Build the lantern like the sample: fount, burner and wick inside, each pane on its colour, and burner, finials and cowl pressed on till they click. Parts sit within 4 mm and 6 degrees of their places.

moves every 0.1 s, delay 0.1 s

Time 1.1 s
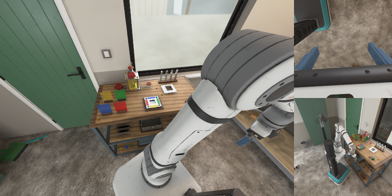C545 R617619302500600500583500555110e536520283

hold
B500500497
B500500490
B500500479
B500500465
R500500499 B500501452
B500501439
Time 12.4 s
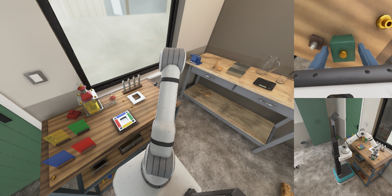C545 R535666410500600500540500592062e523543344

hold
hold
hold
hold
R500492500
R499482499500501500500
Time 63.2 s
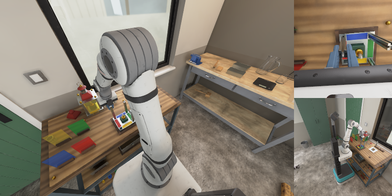C545 R434636360492599511580500560015e489522300

R500508500
R499508500
R499506500
R500504500
hold
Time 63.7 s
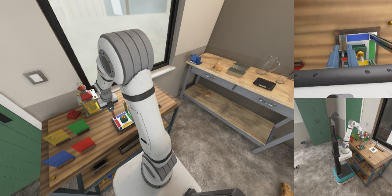C545 R434641360492599511580500560015e487523302

hold
hold
R500500500500500500513
hold
hold
hold
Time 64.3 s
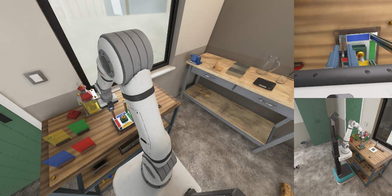C545 R434641360492599511580500560021e487523303

R500500500
hold
R500495500
R500488500
R500479501500500500506
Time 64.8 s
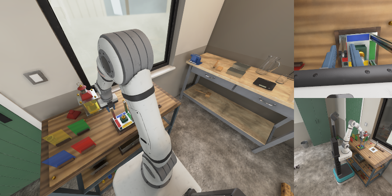C545 R434641360492599511580500560028e487523302

R500470502
R501470510
R502477523
R503486538499500499500
R504494549498500498500
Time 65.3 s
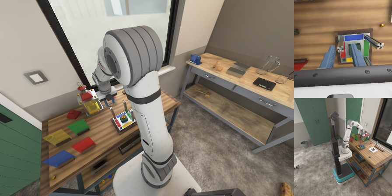C545 R434627365491599511580500560034e491521300

R504498555498500498500
R504500557498500498500
R505500558498500498500
R505500558498500498500
R505500558
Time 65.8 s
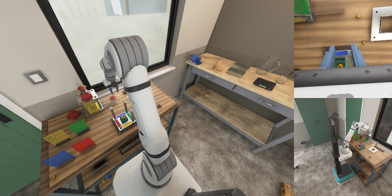C545 R436625394495600506580500560034e485530319

R505500557499500499500
R505500557498500498500
R504500558498500498500
R504502555499500498500
R504504549499501499500
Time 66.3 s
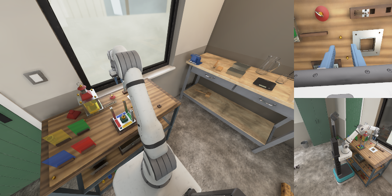C545 R438625425498600502580501560034e479548343

R503506540499501499500
R502509528
R501510516
R500507507
R499504503
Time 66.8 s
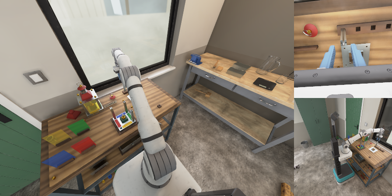C545 R440630444500600500580500560034e477570359

R499502501
R500500500
hold
hold
R500504499500499500500
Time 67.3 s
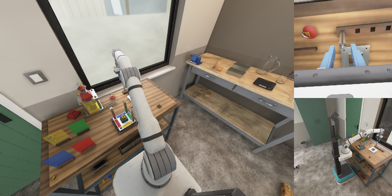C545 R440631445500600500580500560034e476571359

R500510498
R500515498
R500518499500499500500
R500518500
R500514500
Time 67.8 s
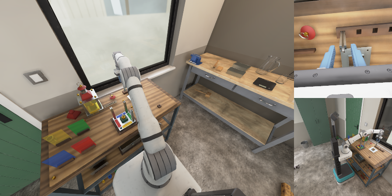C545 R440637444500600500579500561034e476571359

R500510500
R500506500500500500466
R500504499
hold
R500500500
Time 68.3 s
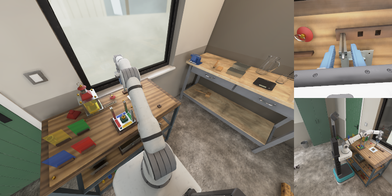C545 R440642444500600500579500561030e476572360

hold
hold
hold
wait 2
R500492500
R500483500
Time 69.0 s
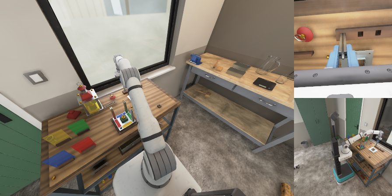C545 R440642444500600500579500561016e476572360

R501475499
R501470499
R500460499
R500451497
R501445490
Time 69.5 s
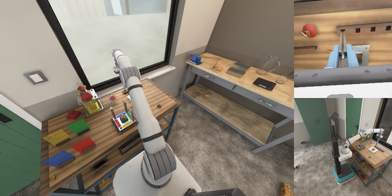C545 R440628444500600500579500561016e476570359

R502443483500501500500
R503445472
R503452462
R504462452
R505473445
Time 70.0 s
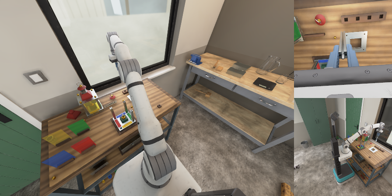C545 R441600432500600500580500560016e479554349

R506484441
R506491439
R506496438
R506499438
R506499438
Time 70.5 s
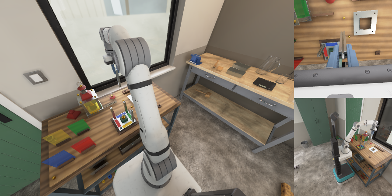C545 R444591401500600501580500560016e488529319

R506500438
R505502438
R505505438
R505511440
R505519443
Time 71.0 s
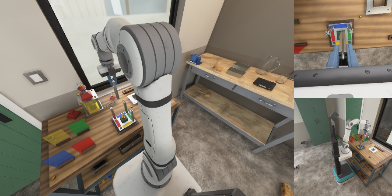C545 R447593367500600501580500560016e500518293

R504531450
R504542458
R503551469499501501500
R502554479
R500552488
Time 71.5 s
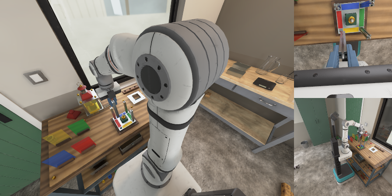C545 R450612343500600500580500560016e508517280

R500545494
R500533498
R500521499
R500512500
R500507500
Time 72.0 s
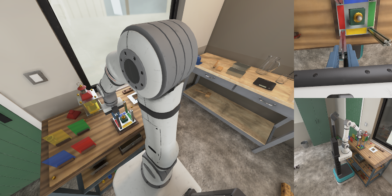C545 R450633339499600500580501559016e502517287

hold
hold
hold
hold
R501502500
R501504500500499499500
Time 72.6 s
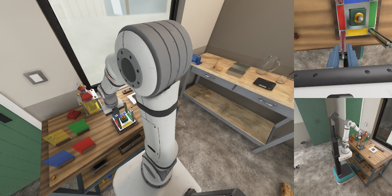C545 R450635339499600500580501559016e501518288

R501505500
R500505500
R500506499
R500508499
R500509499
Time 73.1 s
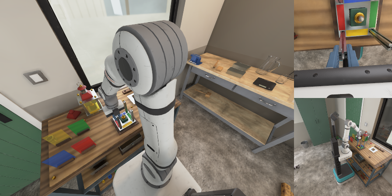C545 R450638339500600500580500560016e499518289

R500508499
R500505499
R500503499
R501502499
hold
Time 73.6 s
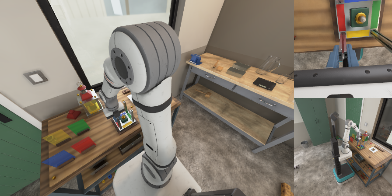C545 R450641338500600500580500560016e497518291

hold
R500500500499500500513
hold
hold
hold
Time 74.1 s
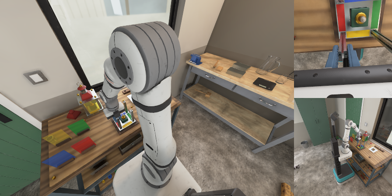C545 R450642338499600500580500560023e497518291

R500498500
R500492500
R500484500
R500474499500499500500
R498469497500497500500
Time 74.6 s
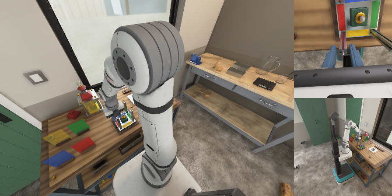C545 R450638338500600500580501560029e499518289

R491475491500491499500
R483485485500484499497
R476493480500477500500
R473498476500473500500
R471501475500471500500
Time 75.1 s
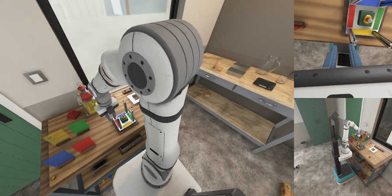C545 R444627332500600500564500577026e503517284

R470502475500470500500
R471503475499470501500
R472503474499470501500
R471504474500470500500
R471504474500470500500
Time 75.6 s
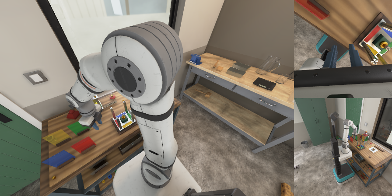C545 R428628319500600500513500599026e496518284

R471504475499470500500
R472504475499470500500
R474506477500472501500
R477508480500476501500
R483510485500482500500
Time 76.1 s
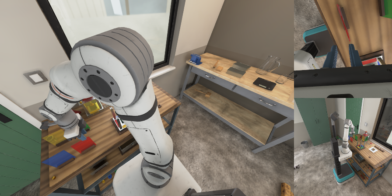C545 R413631305500600500459500591026e486520284

R487511489500488500500
R493510494499493501500
R498507497499497501500
R500504500500499500500
hold
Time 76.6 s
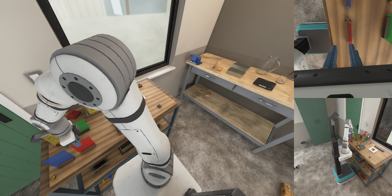C545 R407636300500600500440500580026e480522284

R500500500
hold
hold
hold
R496503504
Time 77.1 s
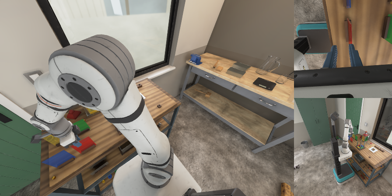C545 R407636300500600500440500580026e479522284

R493506509
R492512510
R493517508
R496519504
R498518501
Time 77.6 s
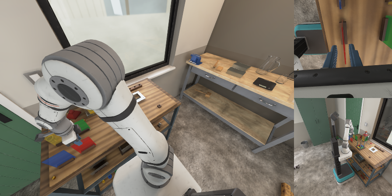C545 R404642304500600500440500580026e474524286

R500513500
R501508500500500500475
R500504500
R500502500
R500501500
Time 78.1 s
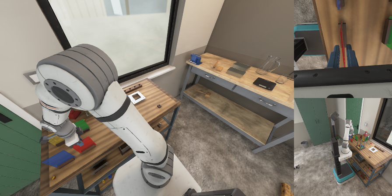C545 R403648304500600500440500580010e469526287

hold
hold
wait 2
R500492500
R501484500
R501477501500502501500
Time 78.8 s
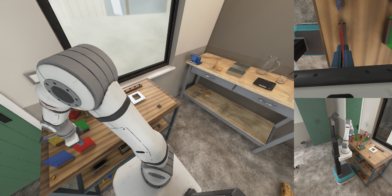C545 R404647304500600500440500580003e470526287

R503474504500504500500
R509472511500512500500
R516471518500521500500
R521471525500527500500
R524473529500529500500
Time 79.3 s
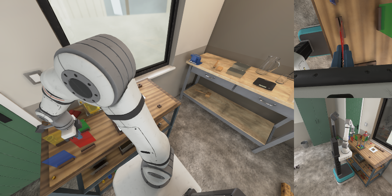C545 R407633308500600500456500590003e481522286

R526474530500530499500
R527475530500531499500
R526475531500531500500
R526475531500531500500
R526475531500531499500
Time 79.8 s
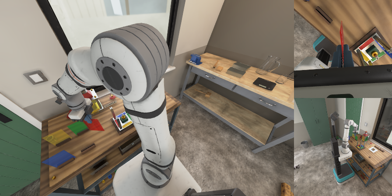C545 R421619324500600499511501599003e494518286

R526475531501531499500
R526476531501531500500
R526477530500530500500
R524481528500526500500
R520487524500521499500
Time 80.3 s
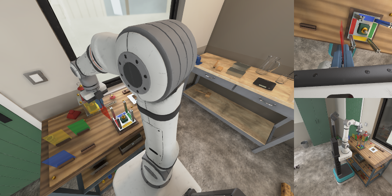C545 R435606341500600499564501577003e502517285

R514497517500514499500
R509505511500507500500
R505507505500503500500
R502505501
R500503500
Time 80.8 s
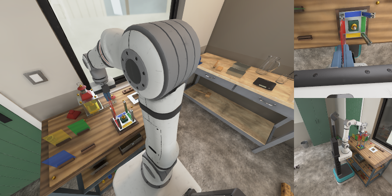C545 R442605349500600499580501560003e503517286

hold
hold
hold
R500504500501500500500
R500508500
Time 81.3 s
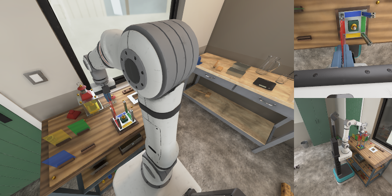C545 R442606349500600499580500560003e502517286

R500508499
R500506499
R500505500
R500504500
R500504500
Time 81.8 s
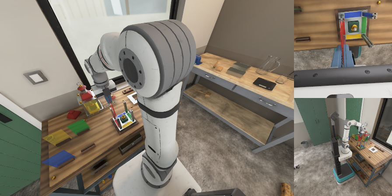C545 R442610349500600500580500560003e502517287

R500504500
R500505500
hold
hold
R501500500
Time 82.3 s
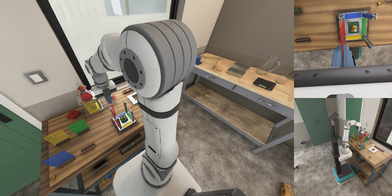C545 R442610350499600501580500560003e502517287

R501495500
R500495500
hold
hold
hold
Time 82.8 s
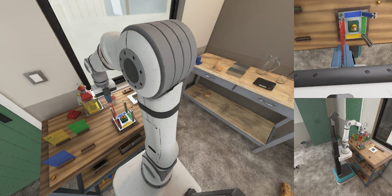C545 R442609349500600500580500560003e502517287

R500500500
R500501499
R500503499499499500500
R500504500
R500504500
R500504500
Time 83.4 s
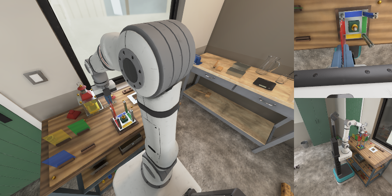C545 R442610349500600499580500561003e501517287

hold
hold
hold
R500507500
R500516500
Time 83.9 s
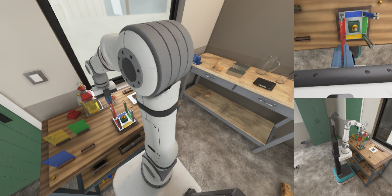C545 R442611349500600499580500561003e501518288

R500527500
R500534499
R501542499
R500545500
R500537500
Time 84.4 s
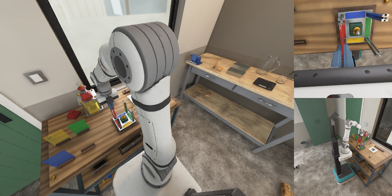C545 R442627349500600499580500560003e496519293

R500526500
R501517499
R500511500
R500507500
R500505500
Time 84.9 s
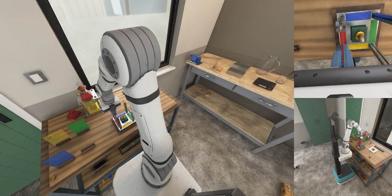C545 R442641349500600499580500560003e490521299

hold
hold
hold
R500500500500500500513
hold
hold
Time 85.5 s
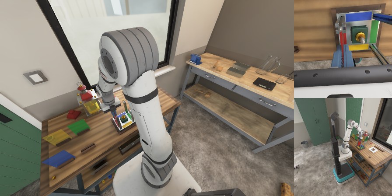C545 R442642349500600499580500560003e489521300

hold
hold
hold
R500495500
R500487500
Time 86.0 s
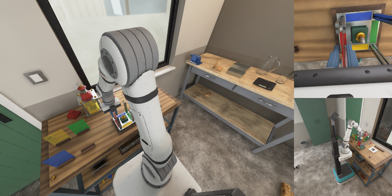C545 R442642349500600499580500560016e489522300

R499476500500498500510
R496465500500492500500
R487462501500485500500
R475469501500477500500
R463482503500471500500
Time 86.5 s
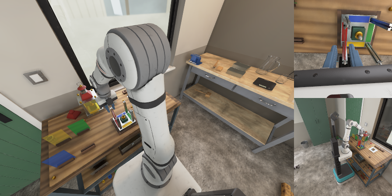C545 R438626349500600499569500572026e494519294

R455494503500469500500
R452503501500469500500
R452507497500469500500
R453508491500468501500
R455508485500468501500
